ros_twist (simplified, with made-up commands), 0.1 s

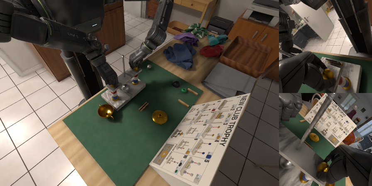R 403 -82 175, -2 0 -100, 100 -1 -2, 15, tips 15 21 105, 13 58 105, 6 37 53, -9 36 47, -18 35 43. L 402 88 175, 1 1 -100, 56 83 1, 15, tips 13 -20 104, 12 -58 106, 6 -37 53, -9 -36 47, -18 -35 42. Base. Camera 777 -321 657, -39 47 -79, 74 67 3

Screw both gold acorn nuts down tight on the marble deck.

right_twist: {linear: {x: 0.004, y: -0.011, z: -0.001}, angular: {x: 0.06, y: -0.02, z: 1.33}}
right_gripper: {position: 0.020}
right_thumb: {thumb_x: -0.002, thumb_y: -0.040, thumb_z: -0.001}
right_index: {index_x: 0.000, index_y: 0.028, index_z: 0.001}
right_middle: {middle_x: 0.000, middle_y: 0.000, middle_z: 0.000}
right_ring: {ring_x: 0.002, ring_y: -0.002, ring_z: 0.014}
right_little: {little_x: 0.000, little_y: 0.000, little_z: 0.000}
left_twist: {linear: {x: 0.005, y: -0.007, z: -0.002}, angular: {x: -0.03, y: -0.01, z: 1.32}}
left_gripper: {position: 0.019}
left_thumb: {thumb_x: -0.006, thumb_y: 0.027, thumb_z: 0.001}
left_index: {index_x: 0.000, index_y: -0.037, index_z: 0.001}
left_middle: {middle_x: 0.000, middle_y: 0.000, middle_z: 0.000}
left_ring: {ring_x: 0.000, ring_y: 0.000, ring_z: 0.000}
left_little: {little_x: 0.000, little_y: 0.000, little_z: 0.000}
cmd_vel: {linear: {x: 0.000, y: 0.000}, angular: {z: 0.00}}
